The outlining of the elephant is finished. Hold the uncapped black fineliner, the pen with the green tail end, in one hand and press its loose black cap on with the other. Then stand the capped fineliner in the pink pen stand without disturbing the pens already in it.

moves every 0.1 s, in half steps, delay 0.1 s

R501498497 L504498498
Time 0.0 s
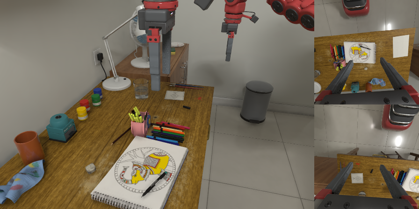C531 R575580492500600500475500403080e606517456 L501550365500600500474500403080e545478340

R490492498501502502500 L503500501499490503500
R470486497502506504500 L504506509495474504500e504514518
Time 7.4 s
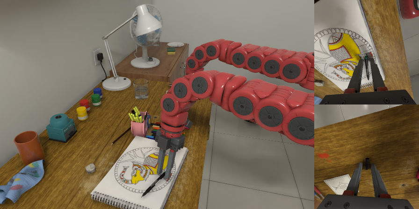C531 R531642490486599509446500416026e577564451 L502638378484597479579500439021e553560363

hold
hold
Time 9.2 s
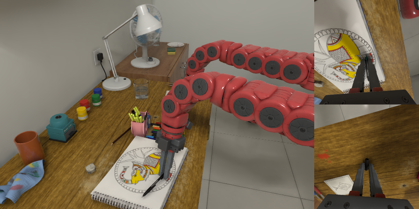C531 R531642490485598510446500416012e577564450 L503639378484597480579500439009e553561363

R498444492 L500458504503510501500
R496414486500500504500 L501450511510526502500
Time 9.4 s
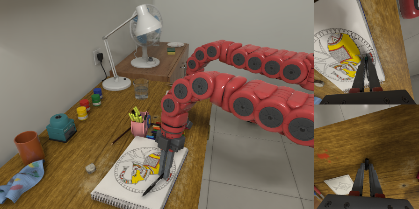C531 R531642490485598509446500416012e577564450 L502637378484597479579500439009e553560363

R488396479500500513500 L499452516516544506500
R478388466499500527500 L498456523522560510500
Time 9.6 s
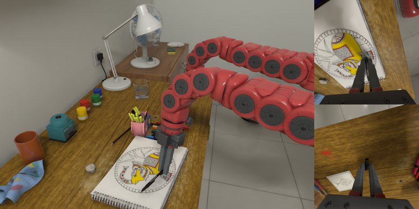C531 R530636490484598510446499416012e577561449 L502634379482597481576502435009e553558361

R472396464498500534500 L499462527521564512500
R478420466499500531500 L500472524519556513500
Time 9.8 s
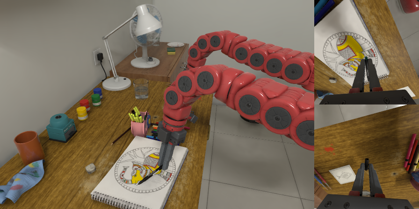C531 R528627487478597509447496416012e579557445 L502630381478597489566507425009e554556356

R483444473498500525500 L500482520514542511500
R484460476499500521500 L499488516511534510500
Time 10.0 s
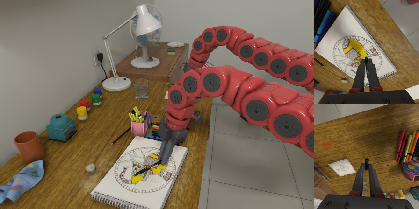C531 R527619485469595509447491416012e582555442 L502627383473596499552513415009e556556350

R483464479500500520500 L498488514509530509500
R484464485500502520500 L499488516507530510500
